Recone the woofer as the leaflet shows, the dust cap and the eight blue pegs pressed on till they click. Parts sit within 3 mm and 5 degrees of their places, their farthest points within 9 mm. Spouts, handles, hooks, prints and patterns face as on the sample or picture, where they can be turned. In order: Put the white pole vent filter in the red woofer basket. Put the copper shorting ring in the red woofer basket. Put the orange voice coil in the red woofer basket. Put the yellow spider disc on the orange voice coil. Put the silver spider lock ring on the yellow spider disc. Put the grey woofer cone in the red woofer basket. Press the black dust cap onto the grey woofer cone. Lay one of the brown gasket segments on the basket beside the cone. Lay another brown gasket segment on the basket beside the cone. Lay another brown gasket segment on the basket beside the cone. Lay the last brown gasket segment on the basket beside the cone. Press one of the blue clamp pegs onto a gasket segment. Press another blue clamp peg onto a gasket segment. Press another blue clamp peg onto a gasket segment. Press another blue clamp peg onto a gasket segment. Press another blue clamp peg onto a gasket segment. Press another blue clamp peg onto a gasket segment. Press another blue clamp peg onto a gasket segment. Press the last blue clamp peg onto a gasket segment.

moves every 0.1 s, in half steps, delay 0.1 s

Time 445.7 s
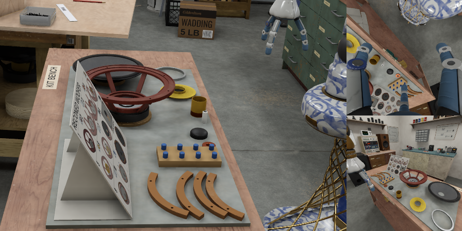C526 R593629664500600500544500410142t500418647i571541647m429541647e663557705

hold
R500494500
R500480500e500482500
R500464500e500464500
R500452500e500456500
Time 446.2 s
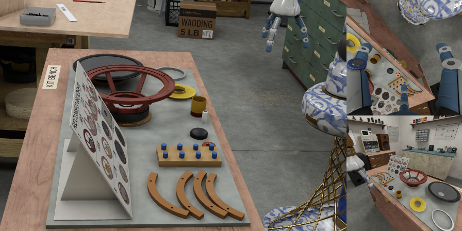C526 R593625664499600500544500410142t500418647i571541647m429541647e663553705

R500450500e500458500
R500454500e500458500
R500466500e499458498
R500484500e499468498
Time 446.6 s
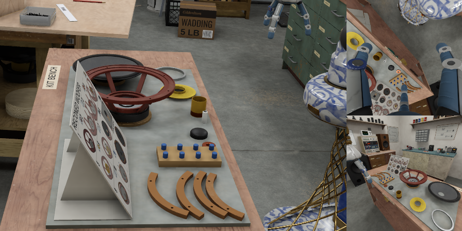C526 R593615664499600500544500410142t500418647i571541647m429541647e663544705

hold
hold
hold
hold
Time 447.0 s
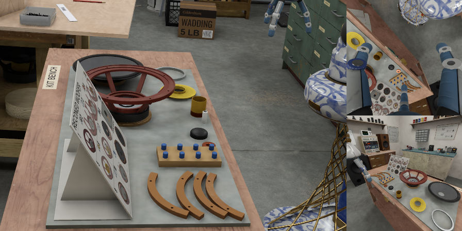C526 R593615664500600500544500410142t500418647i571541647m429541647e663542705

hold
B502501498
B508502495
B514504490
B521506485
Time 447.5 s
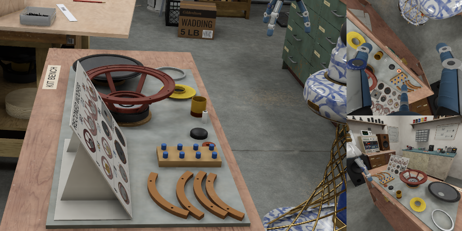C526 R590615664499600500543500410142t500418647i571541647m429541647e661542703

B527508481
B532509478
B536510475
B540510472
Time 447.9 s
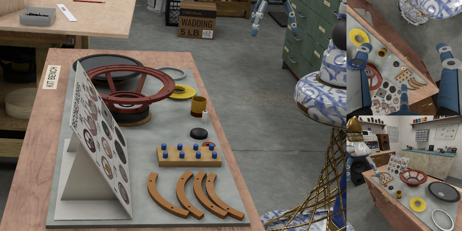C526 R579615661499600500538500408142t500418647i571541647m429541647e653542697

B543511470
B545512468
B547513467
B547513467
